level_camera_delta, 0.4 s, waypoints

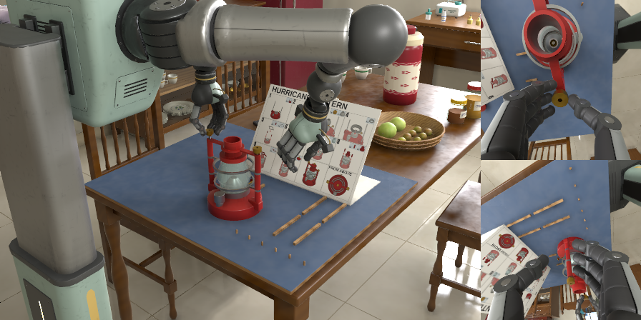R 132 596 1210, -18 93 32, -87 0 -49, 36, tips 0 -28 145, 23 26 146, 0 26 147, -23 26 147. L -110 616 1462, 0 100 0, -83 0 -56, 21, tips 0 19 145, 23 -15 146, 0 -20 147, -23 -15 146. Base. Camera 863, -1 44 90, 100 3 0

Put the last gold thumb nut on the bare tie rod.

R500500500500500500501t500500500i500500500m500501500r500500500 L500502500500500500485t500498500i500500500m500503499r500500500 B500500500
